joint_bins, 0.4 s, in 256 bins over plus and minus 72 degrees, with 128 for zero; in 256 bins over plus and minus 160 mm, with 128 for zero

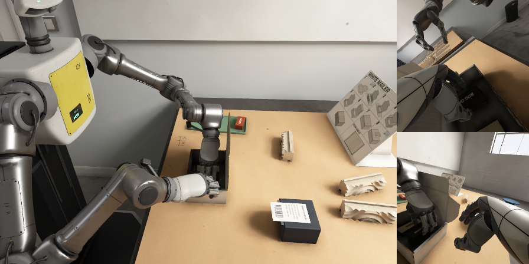R joints 8 43 -15 133 43 -60 40, 554 -206 172, 14 50 -85, 94 19 27, 43, tips 14 22 134, 25 80 136, 7 80 135, -11 81 131. L joints 48 30 -55 105 69 -66 -19, 561 -27 68, 0 0 -100, -2 100 0, 54, tips 13 -15 134, 25 -85 136, 7 -86 135, -12 -86 132. Torso joints 727. Base. Camera 617 -813 805, -8 82 -56, 100 9 -2

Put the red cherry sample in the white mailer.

128 128 128 128 128 128 128 105 128 128 128 128 128 128 128 128 128 128 128 128 126 140 136 142 130 124 139 132 128 128 128 128 128 128 128 128 128 128 128 128 128 128 128 128
